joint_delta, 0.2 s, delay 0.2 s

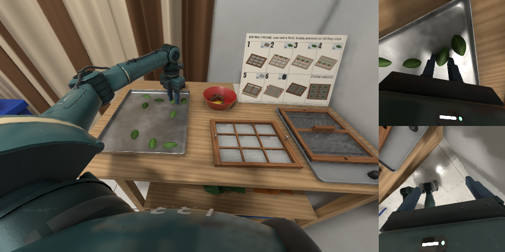R joints -27 125 24 106 118 -75 28, 418 -360 129, 0 0 -100, 0 -100 0, 110. L joints 76 50 -69 64 78 -95 6, 555 416 20, 0 0 -100, -9 -100 0, 29. Torso joints 277. Base. Head 32 44. Camera 99 44 409, 61 38 -70, 53 -85 0

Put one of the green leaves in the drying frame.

R501499500500500500500500 L515499505505501481501495 B500500500 E499500
